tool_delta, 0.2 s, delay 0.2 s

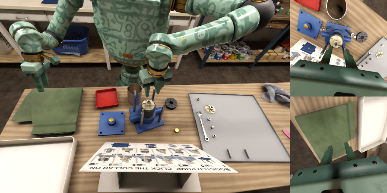R -413 489 387, -7 94 -33, 11 -33 -94, 38. L 66 441 346, 1 100 1, 94 -1 35, 38. Base. Camera 660, 6 81 59, 100 -8 0

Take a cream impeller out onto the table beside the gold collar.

R501500500500500500500 L498489500501499499500 B500500500
